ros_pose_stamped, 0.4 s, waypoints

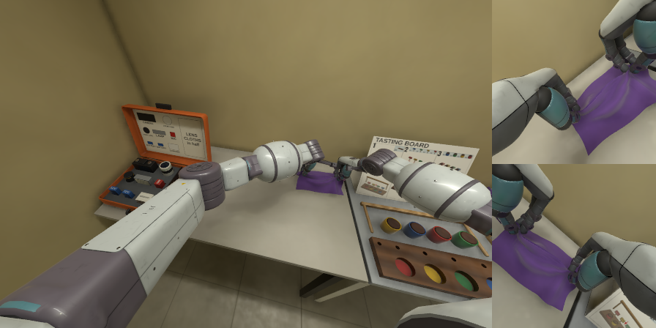R 659 -545 865, 0 -1 -100, 99 -10 0, 0, tips 24 49 151, 30 69 153, 5 60 154. L 713 -381 867, 0 1 -100, -90 44 1, 0, tips 20 -41 152, 28 -60 154, 6 -63 152. Base. Head -5 45. Camera 143 -7 1524, 70 -6 -71, -9 -100 0
right_pose: {position: {x: 0.6593, y: -0.5450, z: 0.8649}, orientation: {x: 0.743, y: 0.669, z: -0.003, w: 0.002}}
right_gripper: {position: 0.0000}
right_thumb: {thumb_x: 0.0236, thumb_y: 0.0492, thumb_z: 0.1506}
right_index: {index_x: 0.0302, index_y: 0.0688, index_z: 0.1529}
right_middle: {middle_x: 0.0052, middle_y: 0.0600, middle_z: 0.1540}
left_pose: {position: {x: 0.7126, y: -0.3809, z: 0.8670}, orientation: {x: -0.531, y: 0.847, z: 0.004, w: 0.001}}
left_gripper: {position: 0.0000}
left_thumb: {thumb_x: 0.0200, thumb_y: -0.0412, thumb_z: 0.1523}
left_index: {index_x: 0.0281, index_y: -0.0597, index_z: 0.1537}
left_middle: {middle_x: 0.0061, middle_y: -0.0634, middle_z: 0.1524}
base: {forward: 0.0000, left: 0.0000, turn_left: 0.000}
head: {pan: -0.089, tilt: 0.786}

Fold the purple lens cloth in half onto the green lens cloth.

right_pose: {position: {x: 0.6588, y: -0.5424, z: 0.8735}, orientation: {x: 0.743, y: 0.669, z: -0.003, w: 0.002}}
right_thumb: {thumb_x: 0.0245, thumb_y: 0.0667, thumb_z: 0.1436}
right_index: {index_x: 0.0294, index_y: 0.0569, index_z: 0.1479}
right_middle: {middle_x: 0.0066, middle_y: 0.0512, middle_z: 0.1492}
left_pose: {position: {x: 0.7113, y: -0.3780, z: 0.8754}, orientation: {x: -0.531, y: 0.847, z: 0.005, w: 0.001}}
left_thumb: {thumb_x: 0.0240, thumb_y: -0.0656, thumb_z: 0.1439}
left_index: {index_x: 0.0287, index_y: -0.0429, index_z: 0.1458}
left_middle: {middle_x: 0.0066, middle_y: -0.0598, middle_z: 0.1507}
base: {forward: 0.0001, left: 0.0001, turn_left: 0.000}
